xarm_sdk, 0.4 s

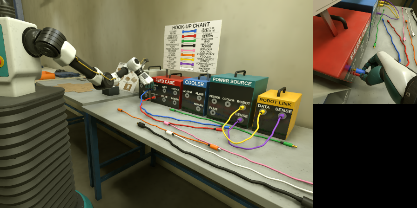R 591 -527 121, 51 -16 -85, -59 -78 -20, 2, tips 16 35 124, 16 59 126, 7 45 62, -10 44 55, -22 42 50. Base. Camera -705 -745 377, 95 13 -28, 14 -99 3
arm.set_servo_cartesian([590.7, -527.2, 121.1, -166.4, -29.3, -43.9])
arm.set_gripper_position(14)
arm.move_thumb(15.7, 35.2, 124.1)
arm.move_index(15.7, 58.7, 125.7)
arm.move_middle(6.6, 44.9, 62.1)
arm.move_ring(-10.2, 43.5, 55.3)
arm.move_little(-21.8, 41.7, 50.3)
base.move(0.0, 0.0, 0.0)

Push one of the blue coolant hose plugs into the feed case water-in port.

arm.set_servo_cartesian([600.7, -528.8, 122.6, -166.3, -29.5, -43.9])
arm.set_gripper_position(0)
arm.move_thumb(22.2, 68.3, 107.7)
arm.move_index(23.2, 25.2, 107.2)
arm.move_middle(6.6, 45.0, 62.1)
arm.move_ring(-10.4, 43.8, 54.9)
arm.move_little(-21.3, 41.7, 50.3)
base.move(0.1, -0.1, 0.0)
